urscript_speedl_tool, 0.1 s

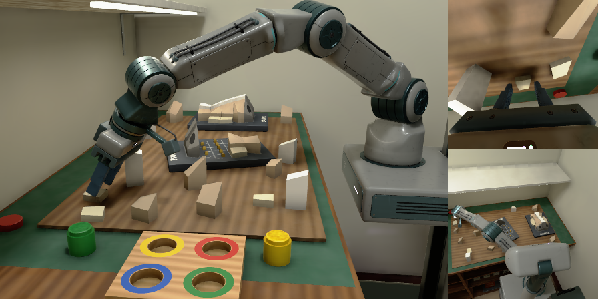R -235 292 724, -49 87 10, -22 0 -98, 46. Base. Camera 334, 0 30 95, 100 0 0

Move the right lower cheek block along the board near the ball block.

speedl(in_tool([0.012, 0.001, 0.036, 0.00, 0.00, 0.00]), a=5)
rq_move(148)
set_base([0.000, 0.000, 0.00])
